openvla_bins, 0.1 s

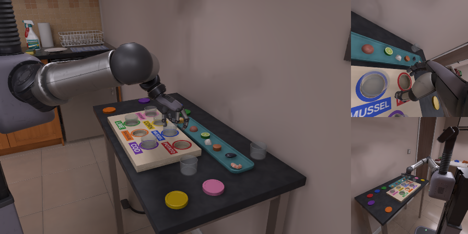R -4 27 933, 1 92 39, 94 12 -32, 54, tips 13 6 105, 20 74 106, 5 73 105, -8 34 55. Base. Camera 1336, -2 -92 -40

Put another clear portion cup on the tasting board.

133 135 112 128 118 124 178 128 128 128 128 128 128 128 128 128 128 128 128 128 128 128
